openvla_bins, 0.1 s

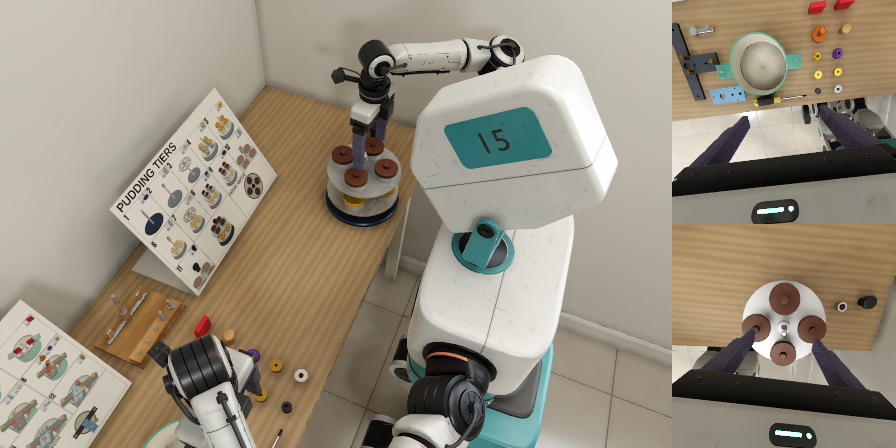R 82 -183 1296, 0 60 80, 50 -69 52, 105. L -162 322 834, -1 60 80, 38 -74 55, 128. Base. Camera 1123, 1 -60 -80

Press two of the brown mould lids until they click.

126 129 132 128 124 122 208 128 128 128 128 128 128 255 128 128 128
